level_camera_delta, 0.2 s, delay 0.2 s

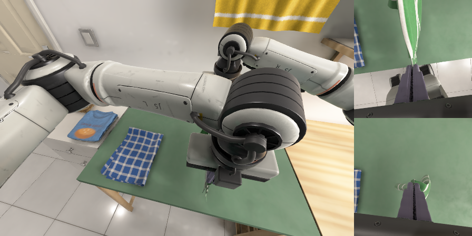R 143 339 369, 5 98 17, 98 -1 -21, 2. L 89 339 125, 4 99 12, 98 -1 -21, 2. Base. Head 0 45. Camera 1341, 0 71 71, 100 0 0

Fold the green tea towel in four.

R457500510504501497499 L457500510499500498498 B500500500 E500500
